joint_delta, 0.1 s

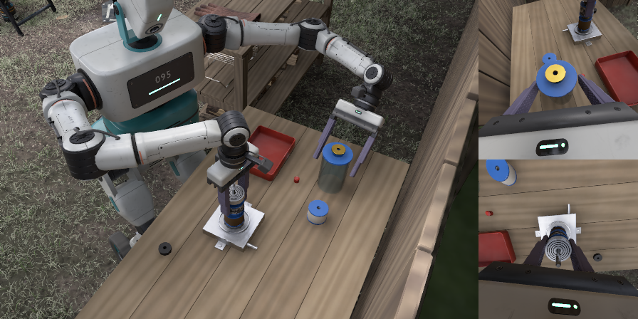R joints 106 15 -95 81 -74 92 -122, 485 -37 904, 0 0 -100, 13 -99 0, 53. L joints 78 60 -71 76 122 -76 -64, 555 268 890, 17 -69 -71, -97 -24 0, 102. Torso joints 242. Base. Camera 1009 -464 1819, -51 43 -74, 65 76 0

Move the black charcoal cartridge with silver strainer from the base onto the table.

R508499507494506511497497 L529495513496496469526500 B500500500
